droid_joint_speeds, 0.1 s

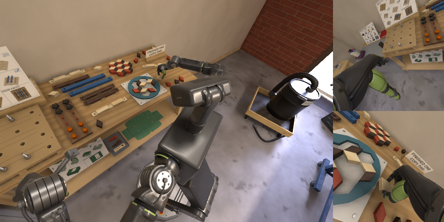R joints 80 89 -88 98 68 -49 34, 461 -523 77, 0 -1 -100, 96 -28 0, 17, tips 15 25 124, 15 69 125, 7 45 63, -11 43 56, -22 42 51. L joints 117 98 -78 126 85 -96 40, 332 427 284, 1 1 -100, -97 -26 -1, 96, tips 15 12 123, 21 -106 124, 4 -106 125, -13 -107 122, -28 -104 102. Torso joints 420. Base. Camera 11 356 889, 22 -58 -79, -85 -51 14

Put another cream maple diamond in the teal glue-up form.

[-0.03, -0.16, 0.08, 0.20, 0.21, -0.02, -0.44, 0.98, 0.000, 0.000, 0.000, 0.000, 0.000, 0.000, 0.000, 0.000, 0.000, 0.000, 0.000, 0.000, 0.000, 0.000, 0.000, 0.00, 0.00, 0.00, 0.00, 0.00, 0.00, 0.00, 0.00, 0.000, 0.000, 0.000, 0.000, 0.000, 0.000, 0.000, 0.000, 0.000, 0.000, 0.000, 0.000, 0.000, 0.000, 0.000, 0.000, 0.000, 0.000, 0.00]
